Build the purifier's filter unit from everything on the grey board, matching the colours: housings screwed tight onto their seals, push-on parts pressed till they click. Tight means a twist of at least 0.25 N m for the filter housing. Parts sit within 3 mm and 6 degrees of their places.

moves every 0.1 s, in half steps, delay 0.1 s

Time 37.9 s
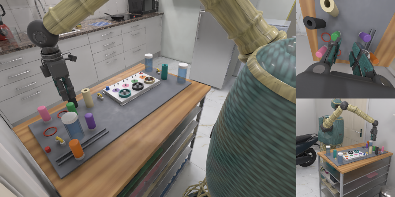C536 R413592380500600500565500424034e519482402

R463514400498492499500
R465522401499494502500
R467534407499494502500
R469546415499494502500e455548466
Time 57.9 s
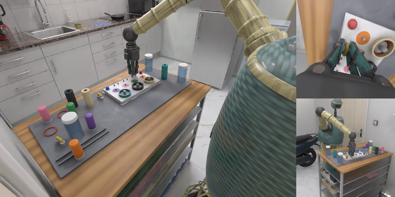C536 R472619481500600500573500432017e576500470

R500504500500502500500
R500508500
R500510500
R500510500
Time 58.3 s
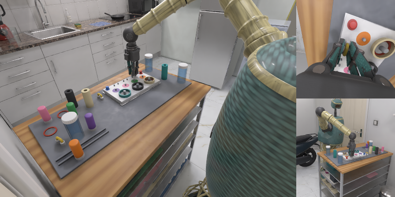C536 R472620482500600500572500431017e575500470

R501510498
R501512498
R500512500
R500516500
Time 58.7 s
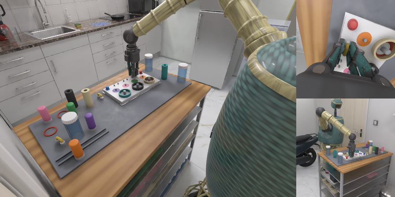C536 R472622482500600500572500431017e575501470

R500520500
R500526500
R502528501
R502534501
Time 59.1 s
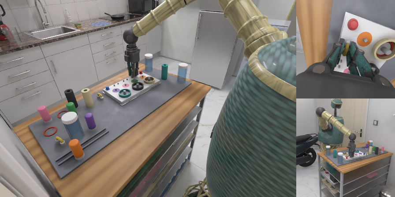C536 R472622482500600501572501431017e574501470

R496504503500500500500
R499502502
hold
hold
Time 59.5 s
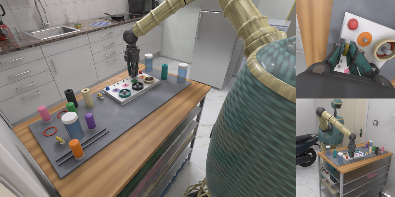C536 R472622482499600501572501431017e574501470

hold
hold
R503502499498500499500
R503500499
R503496499
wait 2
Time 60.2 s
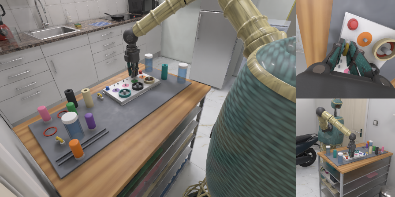C536 R472622482499600500572501431017e574501470

R501498498
R501500498499500497510
R501500498499500497509
R501500498500500500500
hold
R500496500
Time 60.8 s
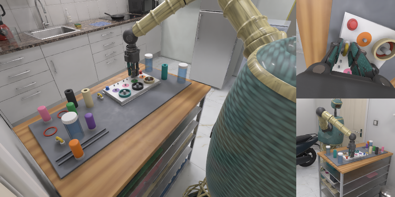C536 R472622482500600500572500431027e574501470

R500484500
R499468497
R493448487500508500500
R483438476500518500500e499470479
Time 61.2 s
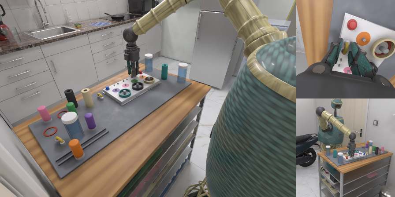C536 R472619482500600500572500431027e575499469

R472446463500526500500
R462462456500532500500
R459474452498536499500
R460480451498538499508
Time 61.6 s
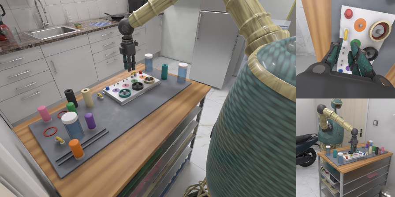C536 R467608475500600500559500419027e572492463

R462484451500538500500
R462488451500536500500e458480463
R460492451500536500500e457484465
R462498451500536500500
